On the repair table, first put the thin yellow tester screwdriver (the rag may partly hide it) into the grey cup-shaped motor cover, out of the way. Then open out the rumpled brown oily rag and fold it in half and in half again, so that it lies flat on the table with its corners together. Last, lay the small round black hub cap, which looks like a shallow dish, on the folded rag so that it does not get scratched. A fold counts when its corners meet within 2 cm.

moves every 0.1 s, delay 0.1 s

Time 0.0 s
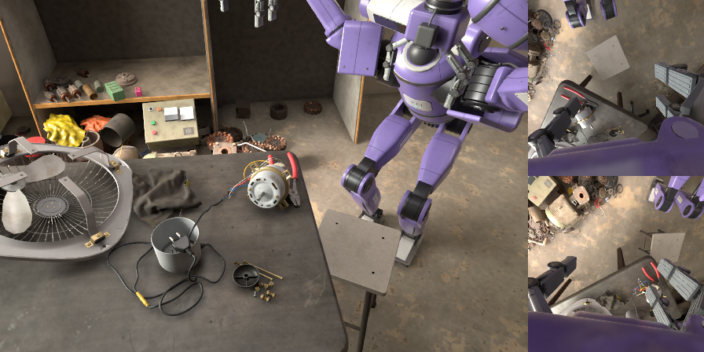C542 R488600517500600500578500438128e521579583 L581607435500600500578500438128e647586402

hold
R499501500
R495503501499500499500
R489506503497500499500
R482512505496500498500
R475518506495500497500
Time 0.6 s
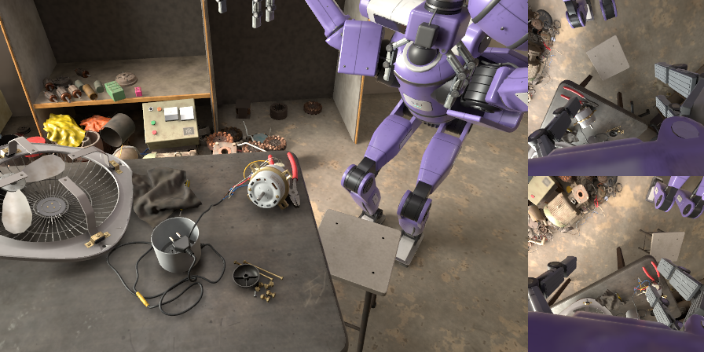C542 R485601518501600498578498438128e519581584 L581607435500600500578500438128e647586402

R469524505494499496500
R466530502494498496500
R464536497494497496500e474533499
R464542490495495496500e470538493
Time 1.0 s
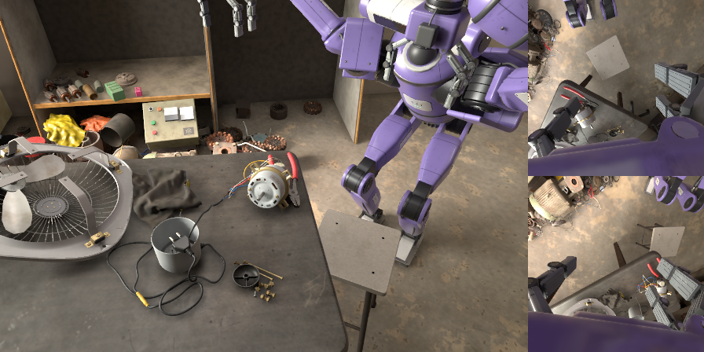C542 R473612520507599489579488440128e511592587 L581607435500600500578500438128e647586402

R465548482495493496500e468539486
R468550473497492497500e468539478
R473549463498490498500
R478548455499488499500
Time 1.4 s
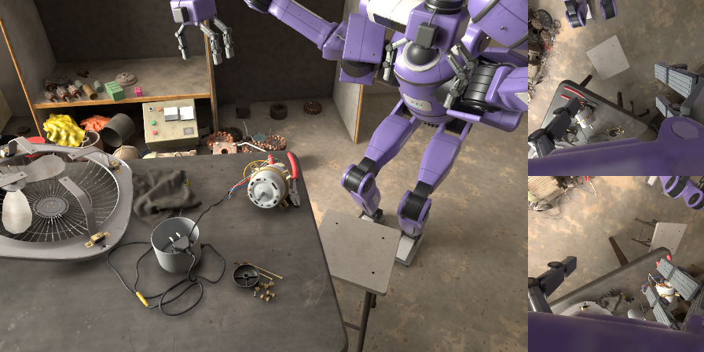C542 R458631513515597483583478449128e497609581 L581607435500600500578500438128e647586402

R484544449501487501500e476526457
R489538445502486504500e480517454
R494529441502484506500e485509451
R498523443503485507500e489505451
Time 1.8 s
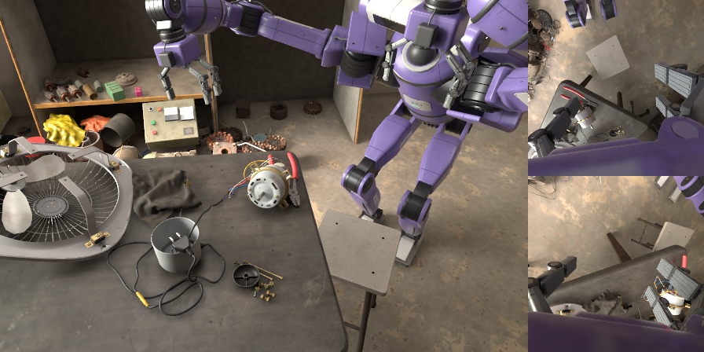C542 R450650491518597487591478465128e486620563 L580607435500600500578500438128e647586402

R500515448503486508500e493500455 Le501498501
R503510454503487508500e496497460
R503505460503489509500e499495465 Le501500501
R503501467503491508500e500493470
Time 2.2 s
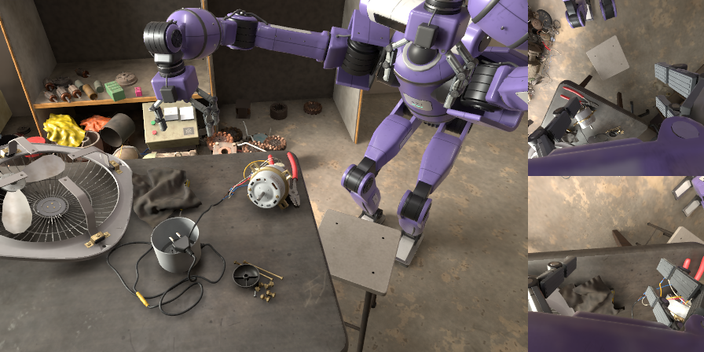C542 R450658469510599495598489486128e483621542 L581607435500600500578500438128e647585402

R503498475502492507500e501494477
R502498483501495505500e502494485 Le498503498
R501499491501497503500
R500500496500499501500
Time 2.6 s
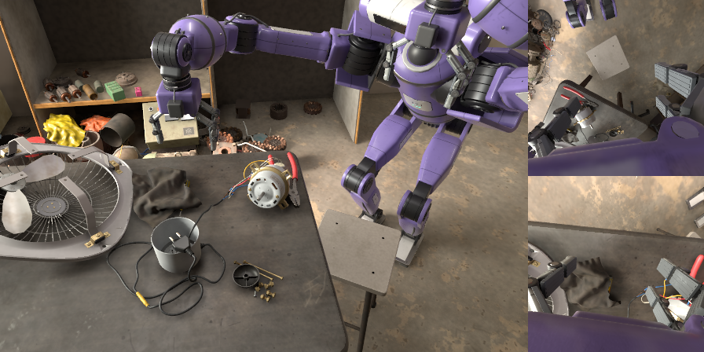C542 R451658457501600500600499497128e483618532 L581607435500600500578500438128e647586402

hold
hold
hold
R500501500500500500460
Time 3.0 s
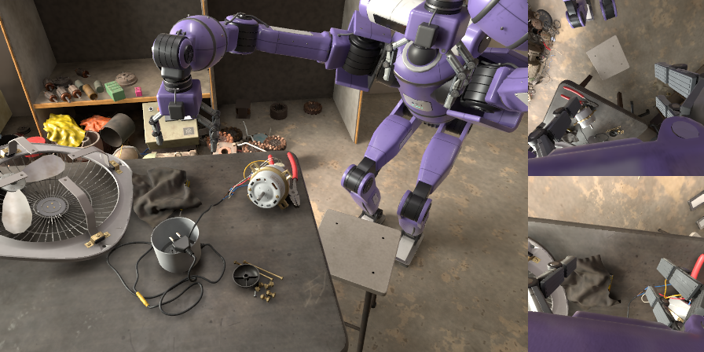C542 R451658456500600500600500498128e483618531 L581607435500600500578500438128e647586402

R500502500500500500460
R499505499500500500460
R499509498
R500513498500500500460
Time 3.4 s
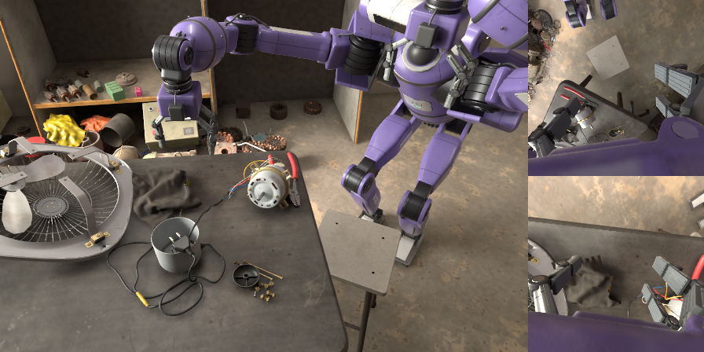C542 R451659456500600500600500498108e483619531 L581607435500600500578500438128e647586402

R500514497500500500460
R500514497500500500460
R500514497500500500467
R500515497
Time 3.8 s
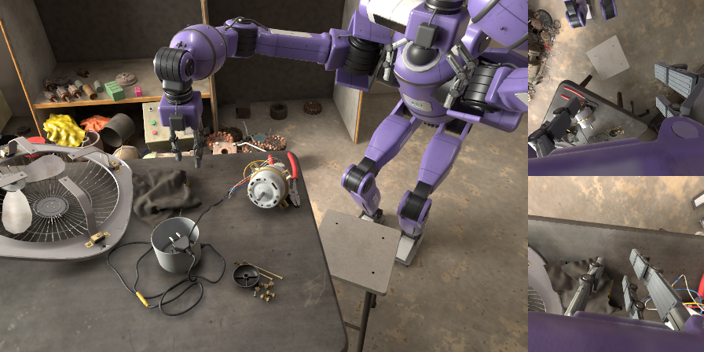C542 R451665455500600500600500498031e483621531 L581607435500600500578500438128e647586402

R500515497
R500513496
R500510492
R500507487
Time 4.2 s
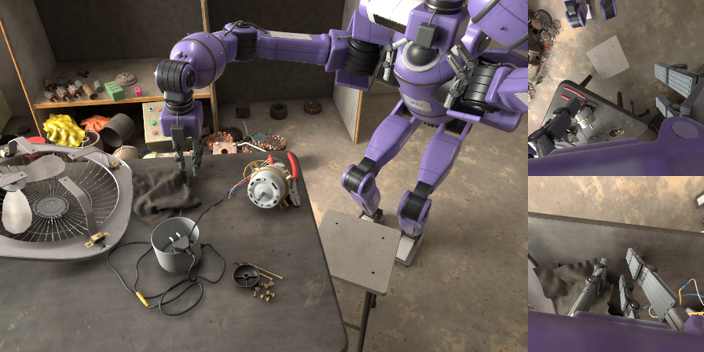C542 R451671453500600500600500498028e483623530 L581607435500600500578500438128e647586402

R500503483
R499500481
R500500480
R500500479e505497479
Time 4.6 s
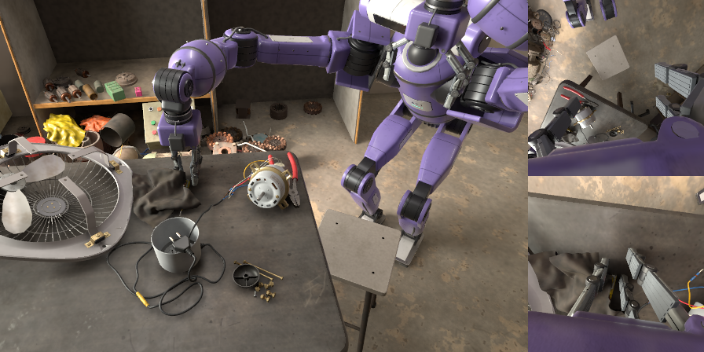C542 R451673445500600500600500498028e483625523 L581607435500600500578500438128e647586402

R499500480
R499499481
R500501485
R500500490
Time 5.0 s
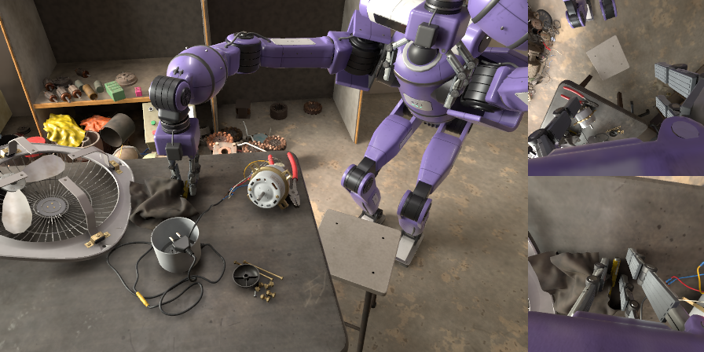C542 R451673437500600500600500498028e486624513 L581607435500600500578500438128e647586402

R500500495
hold
R500500500
R500500501500500500472
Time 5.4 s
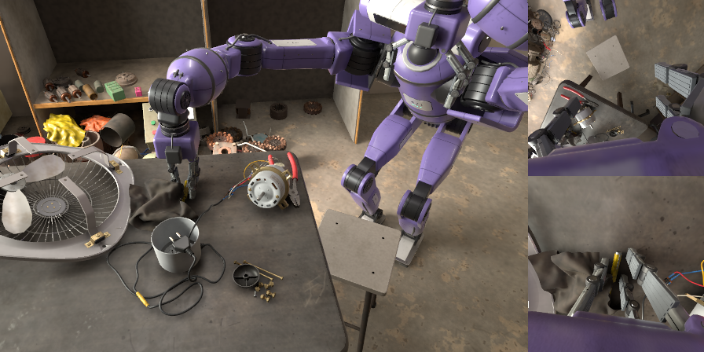C542 R451673435500600500600500498028e486624510 L581607435500600500578500438128e647586402

hold
R500500500
hold
hold
hold
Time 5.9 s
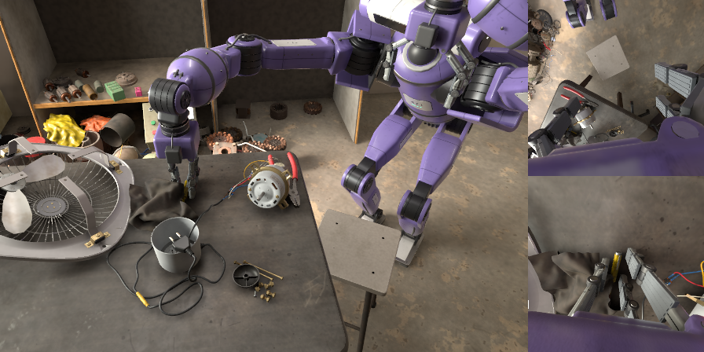C542 R451673435500600500600500498021e486624510 L581607435500600500578500438128e647586402

hold
hold
hold
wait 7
R500499503
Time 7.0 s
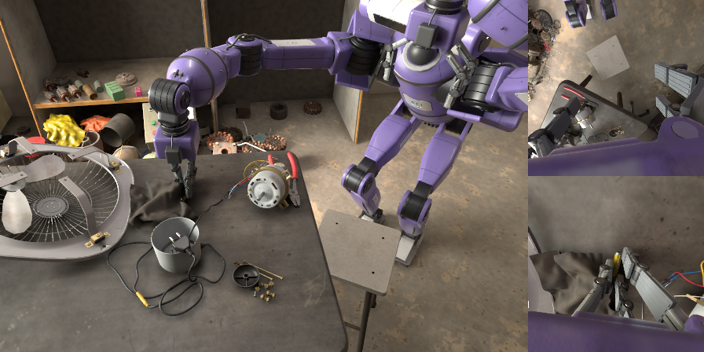C542 R451673435500600500600500498011e486624510 L581607435500600500578500438128e647586402

R500498507
R500496512
R501493516
R504487518
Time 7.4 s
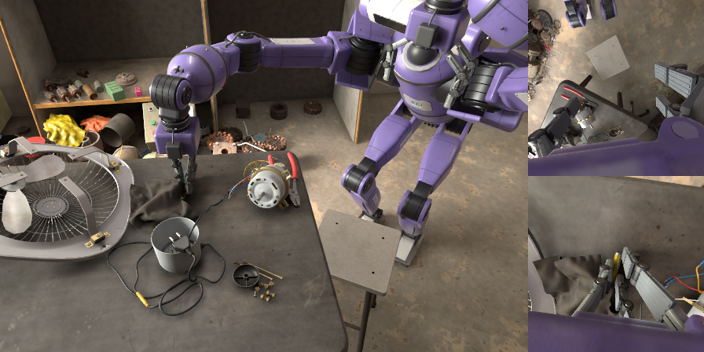C542 R451671439500600500600500498011e485624514 L581607435500600500578500438128e647586402

R506480516
R508472512501499500500
R508468507502497501500
R505470501504493503500
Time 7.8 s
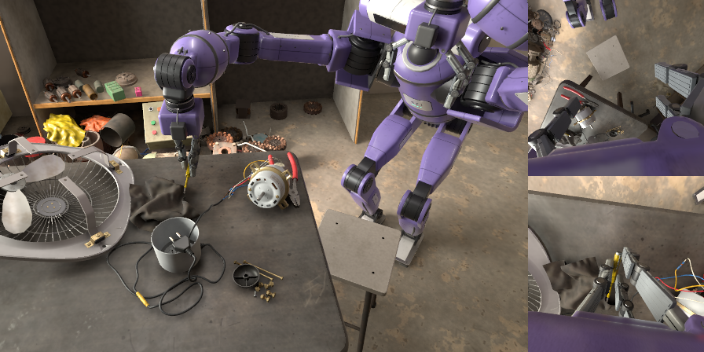C542 R454662445499600501600501499011e484621521 L581607435500600500578500438128e647586402

R500475497506489506500
R495482493508485509500e507485481
R491486490510481511500
R489486488511480512500
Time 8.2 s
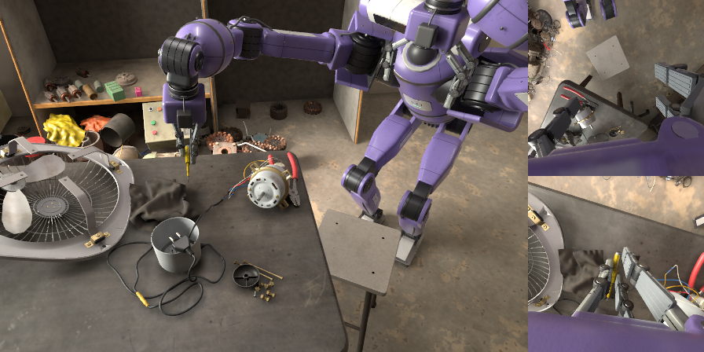C542 R453652443488599509598510519011e487615515 L581607435500600500578500438128e647586402

R489486485511479512500
R488486482510479513500
R488486479510479513500
R488485476510479512500
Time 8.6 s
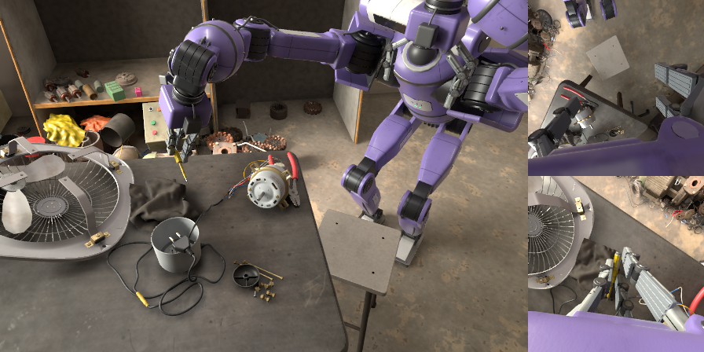C542 R448645437467593518584521550011e491611505 L581607435500600500578500438128e647586402

R488485474510479512500
R489486471510479513500
R490487468510479513500
R491488464510479512500
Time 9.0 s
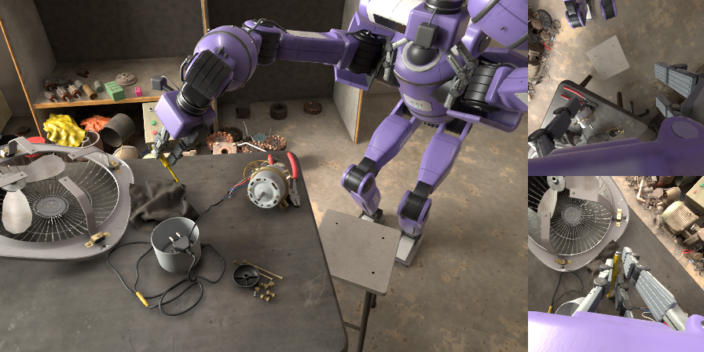C542 R443639425446582518560523576011e497608494 L581607435500600500578500438128e647586402

R492488462510479512500e517497476
R494488459510479513500e518498476
R496489456510479513500e520499476
R499491453510479512500e522502475
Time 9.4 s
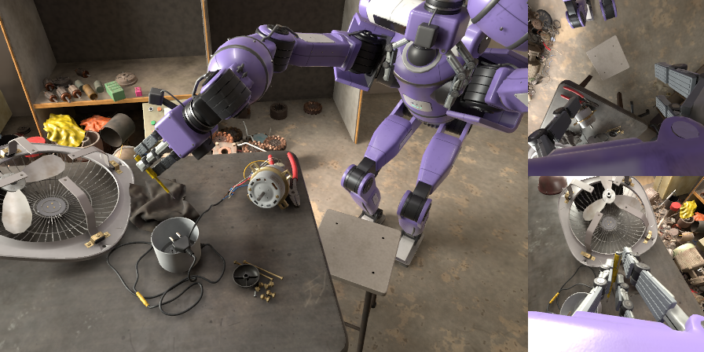C542 R440634411430570512534518592011e505607483 L581607435500600500578500438128e646586402

R502492452510479512500
R502494455509480512500
R502494460507482511500
R502496470505486508500
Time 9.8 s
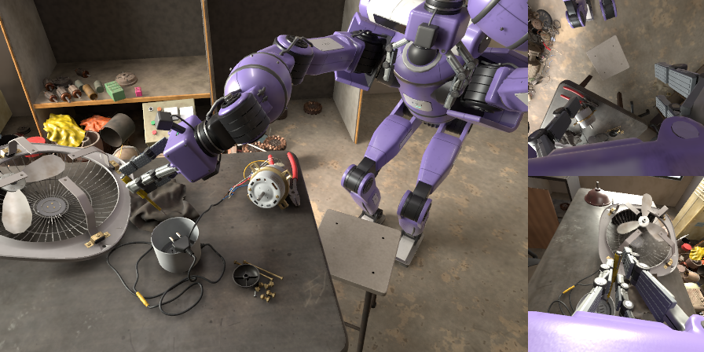C542 R441630389416554497499505600011e515609472 L581607435500600500578500438128e647586402

R502498481503490505500
R500501490501494502500
hold
hold
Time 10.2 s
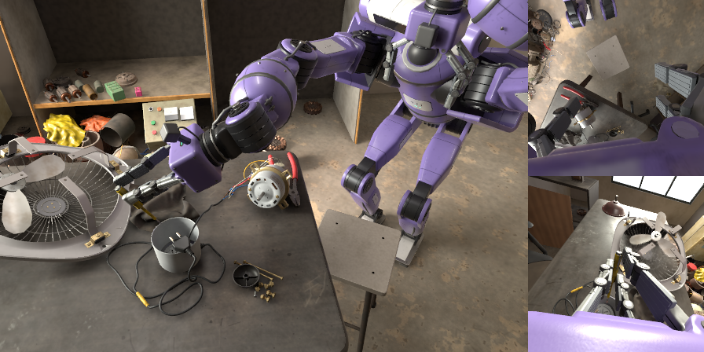C542 R441629382414549488487500599011e517610470 L581607435500600500578500438128e647586402

R500500500499500500500
R500500500
hold
R500501500
R500504500
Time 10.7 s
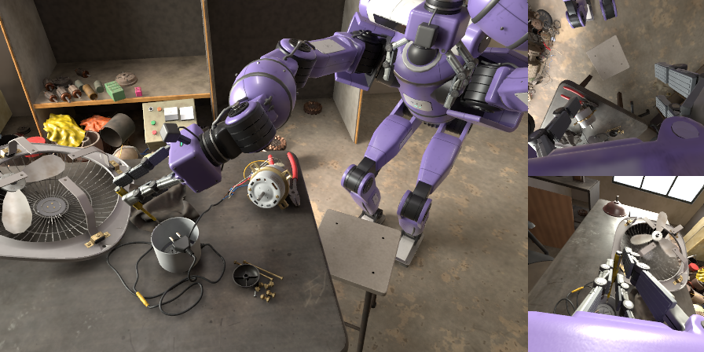C542 R441629382414549487486501599011e517610470 L581607435500600500578500438128e647586402

R501508500
R501515501501501500500
R502520501
R504524500501501499500
